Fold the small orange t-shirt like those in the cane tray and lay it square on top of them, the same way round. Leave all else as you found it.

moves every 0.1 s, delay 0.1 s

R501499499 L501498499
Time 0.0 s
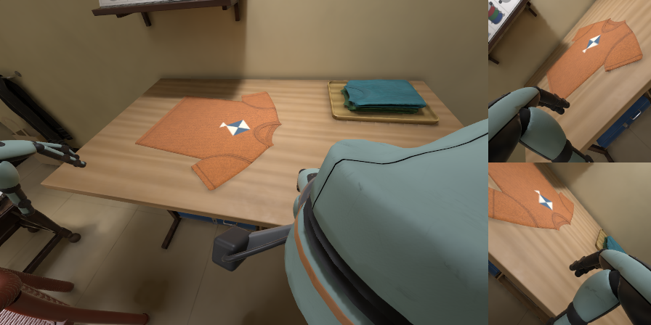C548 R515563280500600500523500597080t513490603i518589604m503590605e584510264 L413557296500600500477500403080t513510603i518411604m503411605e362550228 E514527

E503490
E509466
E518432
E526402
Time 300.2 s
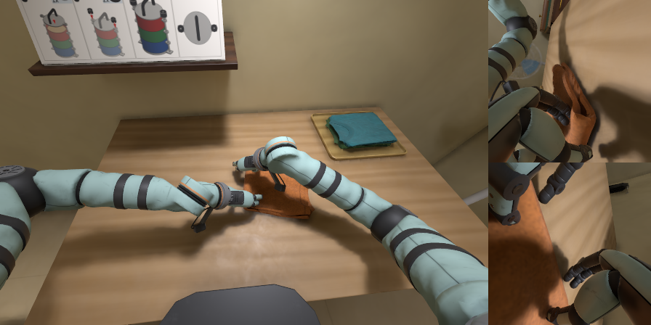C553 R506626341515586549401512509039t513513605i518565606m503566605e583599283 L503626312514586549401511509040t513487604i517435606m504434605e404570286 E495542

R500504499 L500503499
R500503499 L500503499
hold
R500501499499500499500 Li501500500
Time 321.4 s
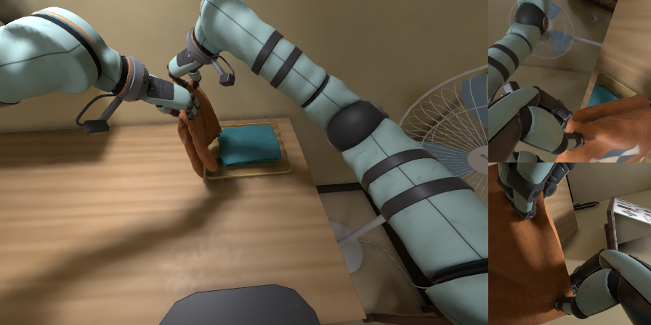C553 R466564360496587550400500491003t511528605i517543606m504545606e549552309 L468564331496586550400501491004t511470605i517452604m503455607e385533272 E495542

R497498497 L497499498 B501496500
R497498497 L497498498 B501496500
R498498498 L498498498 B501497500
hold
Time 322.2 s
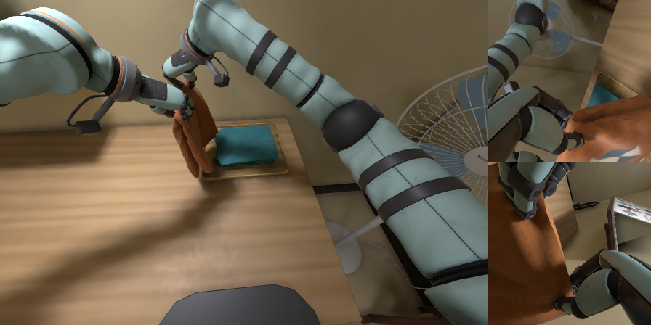C553 R463564359496587550400500491003t511528605i517543606m504545606e547551308 L466564330496586550400501491004t511470605i517452604m503455607e383533270 E495542

L501499499
hold
hold
hold
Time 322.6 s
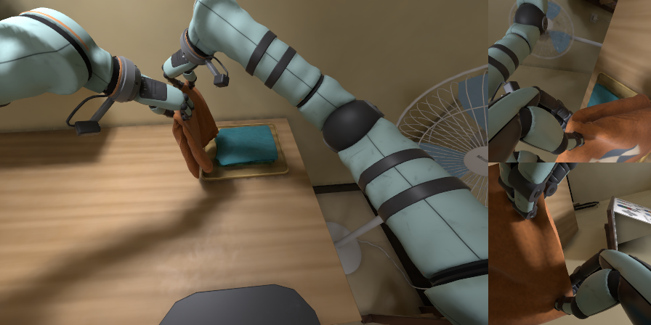C553 R463564359496587550400500491003t511528605i517543606m504545606e547551308 L466564330496586550400501491004t511470605i517452604m503455607e383533270 E495542

hold
hold
hold
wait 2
R501498505500499502500 L502499505500499502500
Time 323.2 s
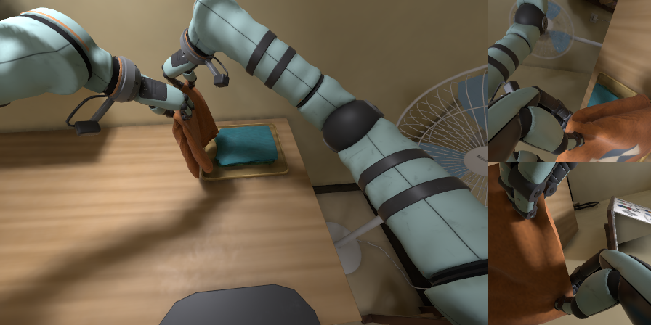C553 R463564359496587550400500491003t511528605i517543606m504545606e547551308 L466564330496586550400501491004t511470605i517452604m503455607e383533270 E495542

R502499511500498504500 L504499511500498504500
R502500513499498505500 L505499514499497505500
R502499513499498505500 L505499513499497505500
R502499511500498505500 L504499511500498505500
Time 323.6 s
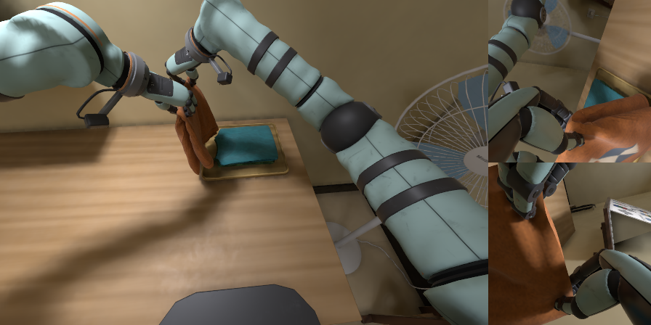C553 R463564364491587549401496489003t511528605i517543606m504545607e546552308 L467564335491587549401496489004t511470605i517452604m503455607e387532274 E495542

R502500510500498505500 L503499510500498505500
R502501509500498504500 L504500509500497505500
R503500508500498505500 L505500508500497505500
R503501507500498505500 L504500507499498505500
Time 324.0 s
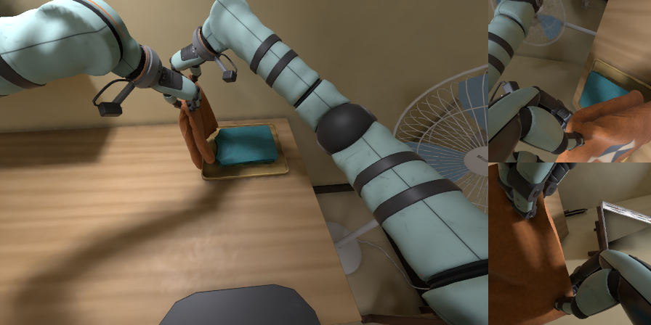C553 R463565369483586548402489486003t511528605i517543606m504545607e544553308 L468565340483586548402488485004t511470605i517452604m503455607e392531279 E495542

R503501507500498505500 L505500507499498505500
R502501505499498504500 L505501506500498504500
R503502504499498504500 L504502505500498504500t503481493
R503503504500499504500 L504503504500499504500
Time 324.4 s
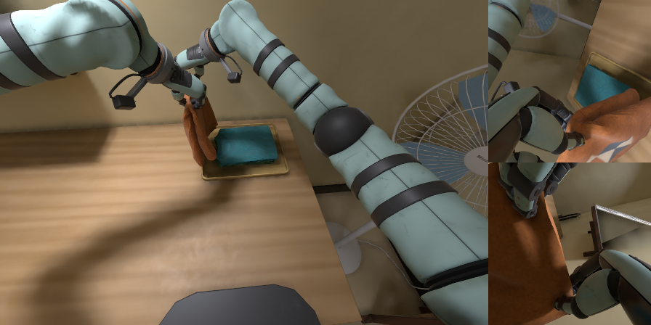C553 R463566372476585546403482483003t511528605i517544606m504545607e543554307 L469566343475585546403481482004t511470605i517452604m503455606e396530282 E495542

R504503504500499504500 L505504504500499504500
R504504504499499504500 L505504504499499504500m501509496
R503505503499499504500 L505505503499499504500
R503505501499499504500 L503505502500498504500
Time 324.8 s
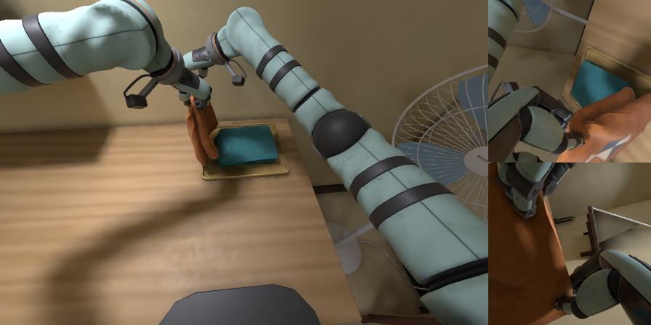C553 R464568375470584545405476481003t511528605i517544606m504545607e543556307 L470568346469584545405475481004t511470605i517452604m503455606e400529285 E495542

R503505500500499504500 L503504501500499504500
R503504499500499503500 L502504500499499503500
R502504499500499502500 L502505499499499502500
R502504499499500502500 L502504499500500502500
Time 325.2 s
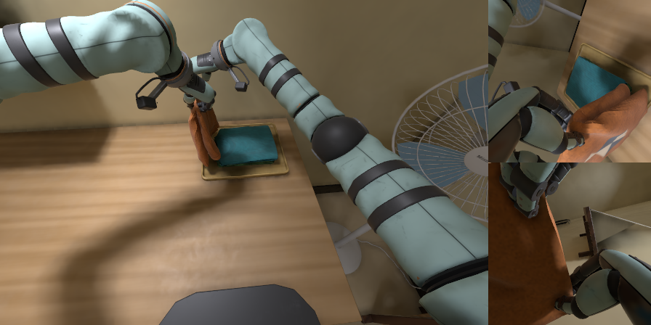C553 R465571376465583544407470480003t511529605i517544606m504545607e544559307 L471571347464583543407470480004t511470605i517452604m502455606e403529287 E495542

R502504498499500502500 L501504499
R502504498500500502500 L501504499500500501500
R501505499 L502505499500500502500
R501504499500500502500 L502505499500500502500
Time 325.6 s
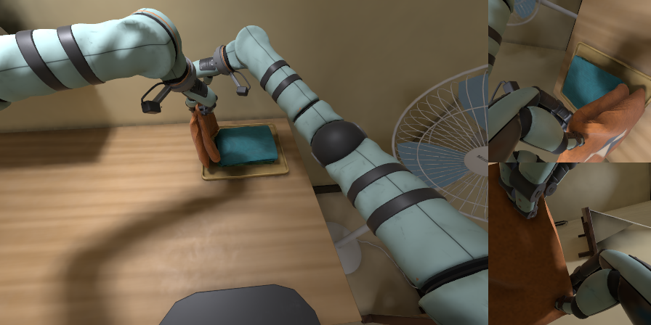C553 R465573376462582543408468480003t510529605i517544606m504545607e544561306 L471573347462582543407468480004t511470605i517452604m502455606e404530288 E495542

R502504498 L501504498499500502500
hold
hold
hold
